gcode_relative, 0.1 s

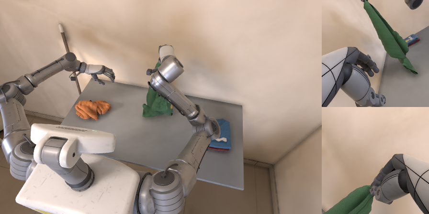R 676 -95 491, 49 15 -86, 82 25 51, 0, tips 19 50 131, 19 62 136, 6 58 135, -11 55 132. L 706 254 243, 13 -40 -91, -28 86 -42, 53, tips 13 -16 134, 25 -85 135, 7 -85 136, -11 -86 131. Base. Camera -73 -248 1104, 60 13 -79, 22 -98 1

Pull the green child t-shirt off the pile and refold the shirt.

T1 G91 G1 X-2.8 Y1.3 Z7.0 A0.0 B-0.4 C2.8 S0.0
T1 M100 (thumb) -0.1 0.7 -1.5
T2 G91 G1 X0.0 Y0.0 Z0.0 A0.0 B0.0 C0.0 S53.4
